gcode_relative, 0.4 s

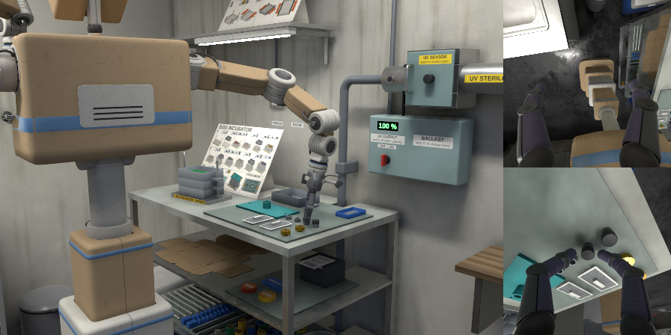R -173 -571 35, 13 15 -98, -76 65 0, 33, tips 0 -25 146, 0 24 146. L 431 124 398, 0 0 -100, -1 -100 0, 126, tips 0 75 146, 0 -74 147. Base. Camera -1263 429 458, 80 -58 -18, -59 -81 -1

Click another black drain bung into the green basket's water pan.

T1 G91 G1 X0.0 Y-0.2 Z-0.3 A0.0 B0.0 C0.0 S23.2
T1 M100 (thumb) 0.0 5.2 0.4
T1 M100 (index) 0.0 -4.3 -0.1
